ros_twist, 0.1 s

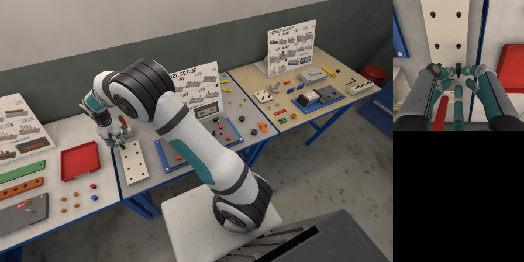R 565 334 99, 0 0 -100, 80 60 0, 30, tips 0 -23 147, 22 -7 147, 13 19 147, -13 19 146, -22 -7 147. Base. Head -23 55. Camera 8 160 825, 52 -23 -82, -40 -92 0

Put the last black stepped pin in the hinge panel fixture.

twist: {linear: {x: -0.001, y: -0.002, z: -0.145}, angular: {x: 0.00, y: 0.00, z: 0.00}}
gripper: {position: 0.028}
thumb: {thumb_x: 0.000, thumb_y: 0.018, thumb_z: 0.000}
index: {index_x: -0.024, index_y: 0.017, index_z: -0.001}
middle: {middle_x: -0.010, middle_y: -0.021, middle_z: 0.000}
ring: {ring_x: -0.001, ring_y: -0.010, ring_z: 0.000}
little: {little_x: 0.026, little_y: 0.013, little_z: 0.000}
cmd_vel: {linear: {x: 0.000, y: 0.000}, angular: {z: 0.00}}
head: {pan: 0.00, tilt: 0.00}
